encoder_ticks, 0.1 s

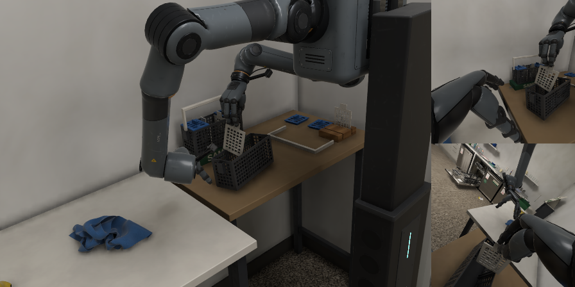R joints 22 13 -43 107 60 -81 -45, 393 110 226, -6 13 -99, -26 95 14, 0, tips 17 41 122, 24 54 124, 6 53 124, -14 43 57. L joints 1 100 -68 101 -130 -46 -126, 313 349 179, 21 -61 -76, -95 6 -31, 96, tips 17 13 122, 29 -106 123, 6 -107 125, -18 -107 121. Torso joints 911. Camera -555 944 741, 71 -56 -42, -65 -76 -10
2300,2192,1554,3261,2728,1131,1535,0,17,41,122,24,54,124,6,53,124,-14,43,57,2062,3182,1274,3196,572,1527,618,96,17,13,122,29,-106,123,6,-107,125,-18,-107,121,911

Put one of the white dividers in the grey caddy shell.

2302,2192,1557,3267,2731,1125,1541,0,23,76,102,22,33,113,6,35,113,-13,42,57,2062,3182,1274,3195,572,1527,619,96,17,13,122,29,-106,123,6,-107,125,-18,-107,121,911
